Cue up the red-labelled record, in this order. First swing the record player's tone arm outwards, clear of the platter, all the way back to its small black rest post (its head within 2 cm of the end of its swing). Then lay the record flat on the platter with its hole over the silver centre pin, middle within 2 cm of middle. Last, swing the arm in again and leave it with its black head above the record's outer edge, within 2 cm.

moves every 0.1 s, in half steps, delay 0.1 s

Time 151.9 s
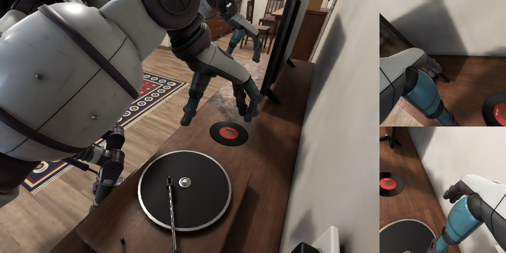C539 R518562336500600500597500525119t521486652i530630654m506630655e413566272 L555566444499600500403499475119t521513652i530370654m506370654e485538541

hold
Li499500500m500502500
Li497500500m500524498
Li494500500m500554482
Li493500499m502566454
Lm503546449
Lm502519464
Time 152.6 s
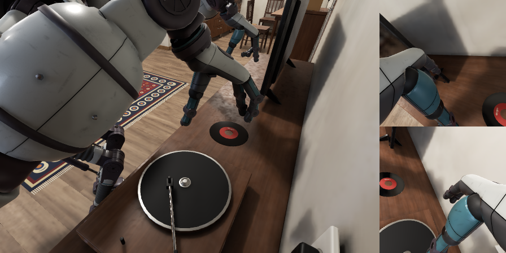C539 R518562336500600500597500525119t521486652i530630654m506630655e413566272 L555566444499600500403500475086t521514652i522374654m508441612e485538541

Lm501505486
Lm500502492
Li499501500m500500495
R496502499500502503500 L497506495t500497501i500504501m500500496
R488506496499504504500 L493518487t500493501i500506500
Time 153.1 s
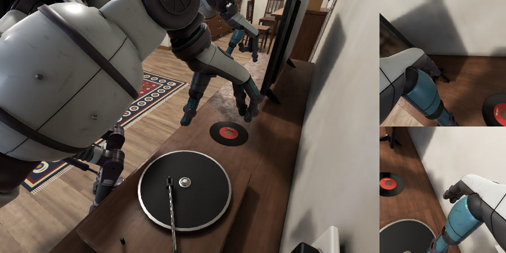C539 R518563336500600500597500524119t521486652i530630654m506630655e413566272 L555566444499600500403500475080t521513652i521379655m508446594e485538541

R479512491501508508500 L487532474t500490501i500507499
R472518487500512513500 L480544464t500489501i500507499
R466522485500516516500 L475554457499500502500t500490500i500508499
R461524484499518517500 L474564453t500490500i500509500e509532473
R460526483501518518500 L474568453t500489500i500510496e508532471
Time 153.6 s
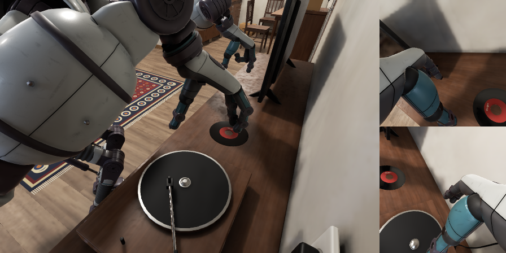C539 R510567333489599501599511513119t521486652i530630654m506630655e409568272 L550578435499600500403499474057t522496653i522392654m508446593e487545536

R460528483499518520500 L473568450t500491498i501510490e508534468
R460528483499518520500 L474568453t500490493i500505493e506538467
R460530483499518520500 L474568453499500502500t501492491i500502497e505538468
R461530484501518518500e473498499 L475570454t501492501i501508498m500500498
R461532484501516518500e465484495 L477572456t499505505i500501497m500499500
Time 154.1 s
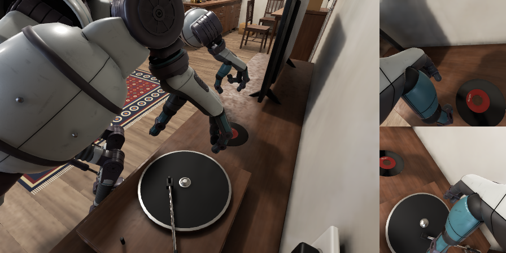C539 R499574329474596504596527498119t521486652i530630654m506630655e404570273 L543595423498600499403498475036t522482647i522404646m508446592e489554528

R461532484498516519500e463472491 L477574458500500503500t499503500i500499497m500500501
R463534483498518519500e465466492 L479574462t500497492i499497500m500500501
R466538485501518518500e462466493 L480576464t501486493i501509499m500500498
R467540486501518518500e467464494 L482578465t500500496i500500499m501500500
R472542487499516517500e469470493 L485576470t500501500i500500499m500501500
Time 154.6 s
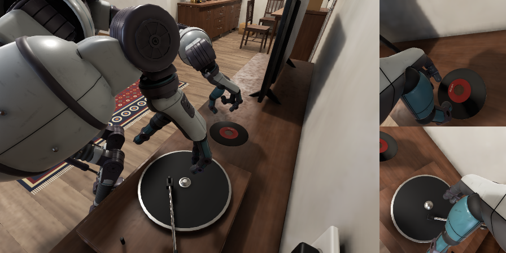C539 R489583325459591510589542483119t521486652i530630654m506630655e394562271 L538614413497600500403497475029t523476644i523408643m509445592e489565519

R476542488499514514500e474484497 L489574478t500497500i500503499m500500498
R481540492500508510500 L493562487t500502497i499497500m500500501
R488536496 L496548492t500503497i499496500m500500501
R494524498500502500500 L498530496
hold
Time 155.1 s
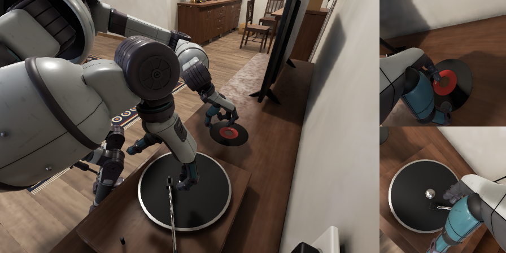C539 R485593323453588512585548477119t521486652i530630654m506630655e389561271 L536628410497600500403497475036t522481642i523403643m509446593e487572516

R500502500
hold
L500500500
R499504502 L500504500t500502503i500498503
R499520504 L499516502t499502505i499497506
R499538507 L497528503
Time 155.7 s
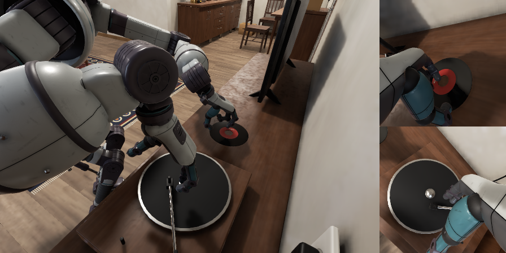C539 R484593323454588512585548477119t521486652i530630654m506630655e388561271 L536629410497600500403497475039t522483643i522401645m509446593e487573516

R501548506 L497530503
R500546503 L499526502e496508502
R497532500 L500522500t500500501e497504500
R496518499 L500518500t500501501
L500512500
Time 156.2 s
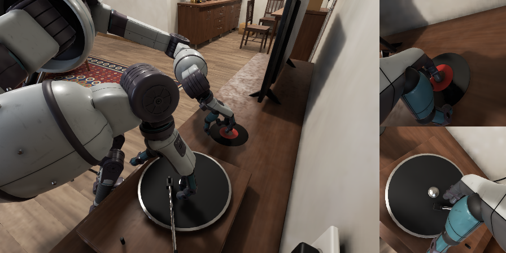C539 R484603324454588512585548477119t521486652i530630654m506630655e386562272 L536635410497600499403497475040t521483647i522400649m509446593e485575516

Li500499500
hold
hold
R500500500 L498510499i500499500
R491500498 L498518499t501496493i501503494
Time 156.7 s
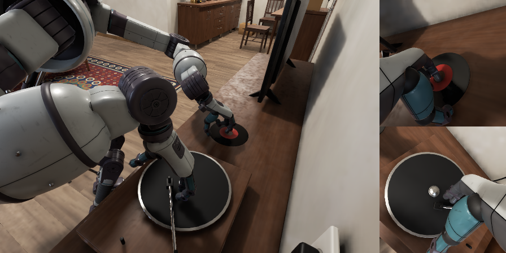C539 R484604324454588512585548477119t521486652i530630654m506630655e386562272 L536635410498600500403498474041t521484648i522400648m509446593e485576516

R483500496 L500528500t502495491i502505492
R467500494 L500528500t502495492i502506492
R452500492 Lt502496492i502507493
R439500490 Lt501497496i500502500
R431500483 Lt500497501i501507501m500500499
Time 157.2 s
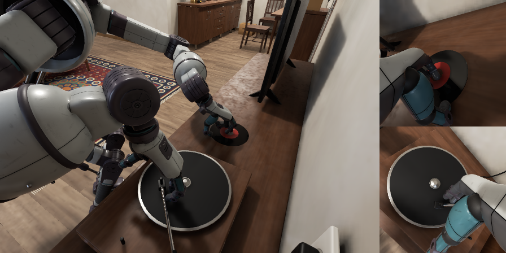C539 R474604323454588512585547477119t521486652i530630654m506630654e374566276 L536638410498600500403498474035t524479636i523402637m509446593e485577516

R428500475 Lt499492502i501511501m500500496
R427500467e404490533 L498508499t500489500i502515498
R432500460e402464529 L497498500t500488499i502514498m500500496
R437500457e412470532 L497486500t500488497i502514496m500500496
R448498456e427490534 L500474500m500500496
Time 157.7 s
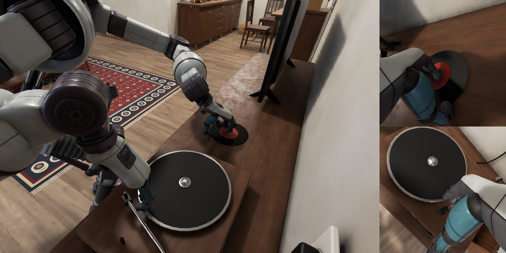C539 R457603314454588512585547477119t521486652i530630654m506630654e351564284 L536637410497600499403497474034t523480640i524404639m509446587e485577516

R457498458 L500468500t500487496i502513496m500500496
R471500466 L498466499e507480503
R482500478 L500464500m500500496e509478502
R492500488 L503474500
Lm500499497
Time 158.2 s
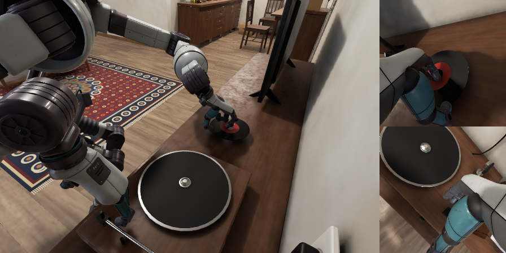C539 R449603307454588513585548477119t521486652i530630654m506630654e341564290 L536629410497600499403497475035t524480639i524404639m509446581e487573517

R500500500
L500500500
hold
R502496504 L499492494500502500500m500499499
R504488508 L498476486500506500500
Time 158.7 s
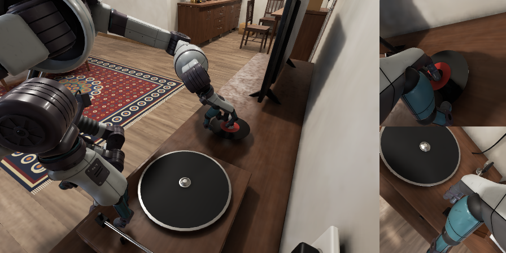C539 R449603307454588512585548477119t521486652i530630654m506630654e342564289 L536629410497600499403497475035t523480639i524404639m509444579e487573517

R504476508 L494456472500512500500
R502464501e506478489 L487440459500518500500e516466480
R491458485e491450492 L475434442500522500500e519460469
R480456464e476448501 L465436428500524500500e518464458
R470468448e467470515 L454444417500526500500e517472447
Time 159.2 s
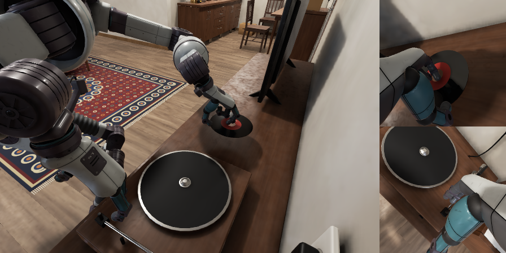C539 R448594305454588512585548477119t521486652i530630654m506630654e341556288 L531615398497600500401497490036t523480639i524404639m509444579e491565510

R468484441 L447456413500526500500e515480443
R471498446 L442468410499526502500e513484439
R480502458 L439476410499526502500e509488438
R487502474 L436482410500526500500e506492435
R494502488 L433490410500526500500e503496433
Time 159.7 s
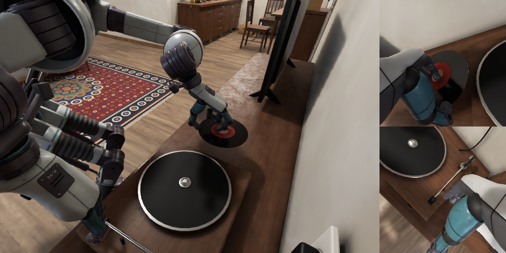C539 R442592293454588513585548477119t521486652i530630654m506630654e334556292 L517606376497600501401497513036t523480639i524404639m509444579e494561494

L433496410500526500500e501500432
L435502412499526502500e498500432
L435506412499526502500e496504432
L432510412497526500500e492504430
L435516415498526499500
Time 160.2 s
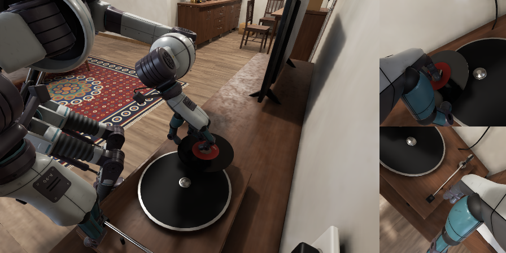C539 R442593293454588512585548477119t521486652i530630654m506630654e334556292 L500607353496600502407496535036t523480639i524404639m509444579e493561476

L440520421498524499500
L453520434499520502500
L463518450499514502500e481540459
L479512468498508499500e480546474
L488506486498504499500
